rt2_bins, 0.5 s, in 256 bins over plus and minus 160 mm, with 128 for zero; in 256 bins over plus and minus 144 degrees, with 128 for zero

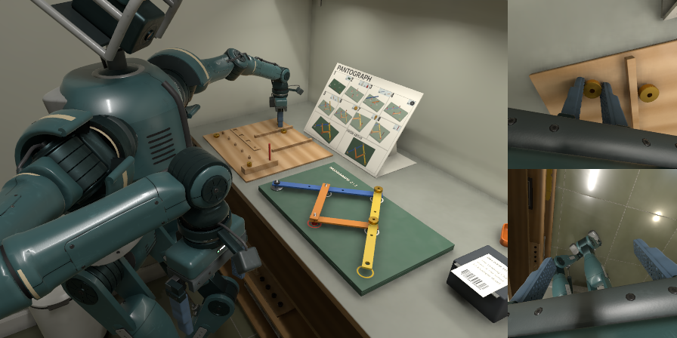R 311 -312 231, -1 0 -100, -38 -92 0, 110. L 233 784 20, 0 0 -100, 24 -97 0, 24. Base. Camera 466 -663 676, -20 83 -52, 97 22 -3

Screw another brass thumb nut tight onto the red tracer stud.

0 128 128 128 128 128 128 0 128 127 143 128 128 128 255 128 128 128
